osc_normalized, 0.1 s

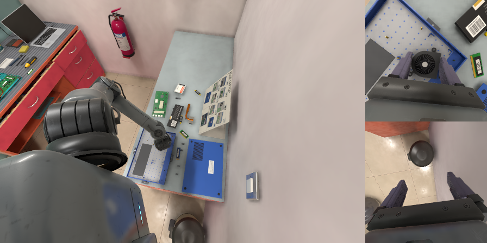R 115 -222 160, 12 4 -99, 87 -49 9, 94. L 171 421 38, 1 42 -91, 100 -2 0, 62. Base. Head 70 63. Camera 181 60 961, 15 43 -89, 94 -33 0

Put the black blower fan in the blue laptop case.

[0.000, 0.000, 0.000, 0.000, 0.000, 0.000, -1.00, -0.001, 0.003, -0.017, 0.000, 0.000, 0.000, -0.64, 0.000, 0.000, 0.000, 0.000, 0.000]
